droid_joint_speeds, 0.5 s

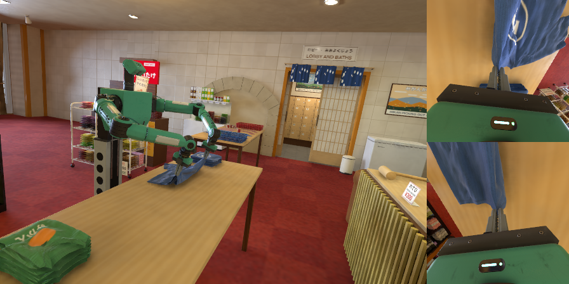R joints 77 35 -92 80 -87 90 -45, 612 -215 105, -29 1 -96, 96 -1 -29, 3. L joints 90 32 -113 79 106 -80 -48, 614 215 108, -29 0 -96, -96 1 29, 4. Torso joints 697. Base. Camera 1246 -1415 593, -33 92 -20, 93 35 10

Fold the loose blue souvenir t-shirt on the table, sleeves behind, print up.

[-0.04, -0.19, -0.01, -0.40, 0.00, 0.01, -0.23, 0.99, -0.12, -0.17, 0.04, -0.41, 0.03, -0.06, -0.20, 0.99, 0.000, 0.000, 0.000, 0.000]
